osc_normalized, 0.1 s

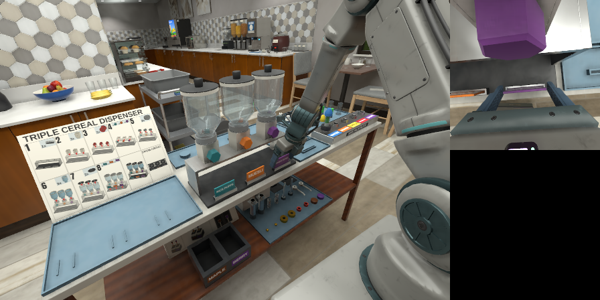R 548 -150 46, 35 3 -94, 8 -100 -1, 92. Base. Camera 42 337 502, 78 -37 -50, -47 -88 -7

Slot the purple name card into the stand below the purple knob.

[0.000, -0.006, 0.068, 0.000, 0.000, 0.000, -0.67, 0.000, 0.000, 0.000]
